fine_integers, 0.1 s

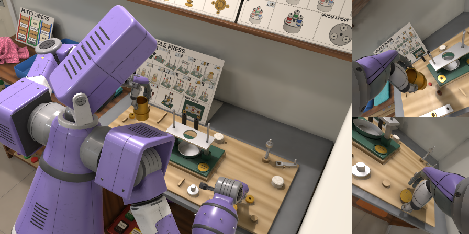R 337 -358 52, -1 0 -100, 100 0 -1, 63, tips 15 8 125, 23 86 125, 6 86 125, -10 40 66. L 411 64 275, 0 0 -100, -100 0 0, 44, tips 15 -16 124, 24 -75 125, 6 -76 125, -10 -42 57. Base. Camera -414 -585 1100, 65 39 -65, 52 -85 1
33664,-35835,5163,-22218,-22171,94,6276,1510,796,12461,2340,8568,12540,585,8575,12539,-997,4045,6602,41125,6422,27462,22184,-22206,34,4442,1487,-1580,12429,2434,-7476,12537,556,-7568,12518,-1006,-4183,5659,0,0,0

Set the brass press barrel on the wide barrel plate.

33655,-35849,5161,-22213,-22171,81,6329,1542,764,12460,2339,8507,12540,584,8595,12542,-995,4045,6612,42974,2289,31762,22181,-22222,39,2964,1602,-3552,12046,2304,-6437,12337,655,-6469,12218,-1006,-4281,5591,-1,4,1
